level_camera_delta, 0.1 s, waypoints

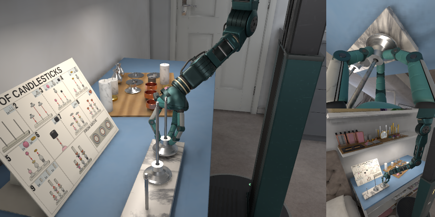R 16 463 719, -16 91 -38, 98 20 7, 25, tips 0 -25 152, 12 7 147, -20 12 152. Base. Camera 1285, 0 45 89, 100 -1 0

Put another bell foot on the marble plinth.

R500506501501500500486t499513494i498496499m513487493 B500500500
